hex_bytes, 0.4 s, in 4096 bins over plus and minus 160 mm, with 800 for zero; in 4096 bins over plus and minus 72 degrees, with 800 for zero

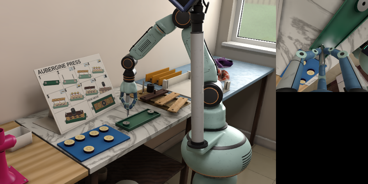R -25 628 1422, 0 100 1, 84 0 -55, 6, tips 0 -10 146, 11 6 145, -10 6 145. Base. Camera 721, 2 36 93, 100 -5 0

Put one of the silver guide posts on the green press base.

67E8C68328038046C2FFF800800800800800800800800800800800800
